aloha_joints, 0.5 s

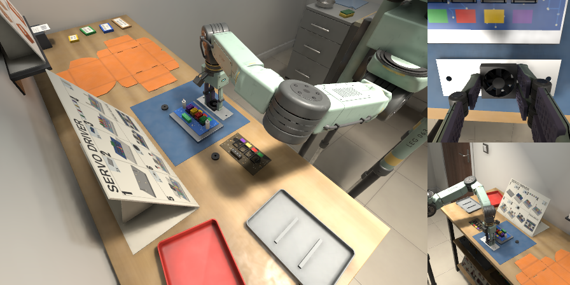R joints 1 105 90 108 75 86 -113, 490 -395 26, 0 0 -100, 8 -100 0, 43. Torso joints 617. Base. Camera 870 101 564, -38 -50 -78, -80 60 1
[0.023, 1.837, 1.563, 1.877, 1.311, 1.499, -1.968, 0.36, 0.617, 0.000, 0.000, 0.000]

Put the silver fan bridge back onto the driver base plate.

[-0.004, 1.923, 1.454, 1.780, 1.198, 1.607, -1.880, 0.30, 0.617, 0.000, 0.000, 0.000]
